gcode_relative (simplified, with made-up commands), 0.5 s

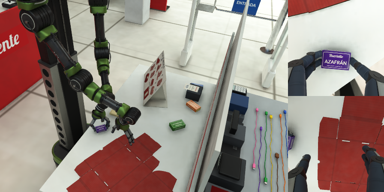R 548 -146 108, 0 0 -100, 100 0 0, 126, tips 0 -75 146, 12 74 147, -12 74 147. L 340 -112 23, 14 -7 -99, -55 -83 -2, 63, tips 0 40 145, 12 -40 146, -12 -40 146. Base. Camera 1134 -913 1261, -39 66 -65, 84 55 6

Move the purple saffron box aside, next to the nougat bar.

T1 G91 G1 X-0.3 Y0.3 Z0.2
T2 G91 G1 X-41.5 Y111.4 Z51.0 A1.7 B2.2 C18.7 S48.7
T2 M100 (thumb) 0.0 3.9 1.4
T2 M100 (index) 0.0 -3.5 0.5
T2 M100 (middle) 0.0 -4.0 1.0
